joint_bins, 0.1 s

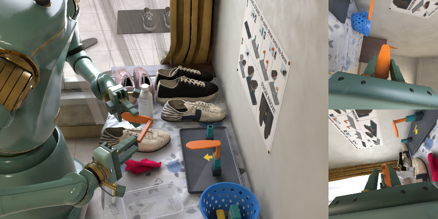R joints -11 26 0 128 126 -44 5, 432 -143 216, 59 80 4, 7 -1 -100, 28. L joints 12 29 -48 127 -26 -6 126, 424 -23 213, 62 -78 4, -7 0 100, 35. Torso joints 88. Base. Camera 587 -969 1028, -6 77 -63, 100 8 0

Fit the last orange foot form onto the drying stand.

126 128 130 128 131 126 127 65 131 129 127 131 130 115 127 1 128 128 128 128
